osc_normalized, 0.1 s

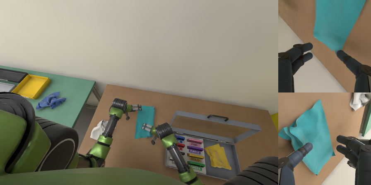R 322 -2 928, 25 63 -74, 9 74 66, 50, tips 0 -34 145, 12 33 147, -12 33 147. L 454 100 938, 37 -63 -68, -10 71 -70, 50, tips 0 34 145, 12 -33 147, -12 -33 147. Base. Camera 99 13 1775, 52 10 -85, 19 -98 0

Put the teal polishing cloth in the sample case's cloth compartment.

[0.010, 0.007, 0.000, -0.026, -0.027, 0.094, 0.20, 0.000, 0.000, 0.000, 0.000, 0.000, 0.000, 0.000, 0.000, 0.000, -0.008, -0.002, -0.001, 0.032, -0.029, -0.099, 0.20, 0.000, 0.000, 0.000, 0.000, 0.000, 0.000, 0.000, 0.000, 0.000, 0.000, 0.000, 0.000]
